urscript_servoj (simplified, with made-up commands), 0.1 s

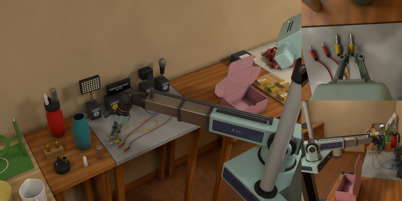R joints -32 87 117 154 21 -75 -61, 666 485 19, 0 41 -91, 100 0 0, 13. Torso joints 654. Base. Camera -533 1011 1248, 67 -42 -61, -53 -85 0
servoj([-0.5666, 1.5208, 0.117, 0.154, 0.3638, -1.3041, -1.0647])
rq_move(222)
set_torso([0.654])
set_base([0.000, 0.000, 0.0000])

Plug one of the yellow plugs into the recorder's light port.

servoj([-0.5619, 1.5460, 0.119, 0.156, 0.3615, -1.3276, -1.0560])
rq_move(255)
